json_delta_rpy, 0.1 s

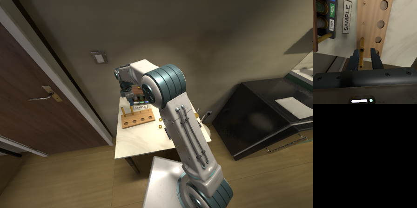R 439 445 168, 0 -1 -100, -78 -63 1, 27. Base. Head 13 48. Camera 1 168 693, 65 15 -74, 22 -98 0

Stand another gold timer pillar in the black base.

{"arm": {"position": {"x": 1.5, "y": 2.0, "z": -5.0}}}
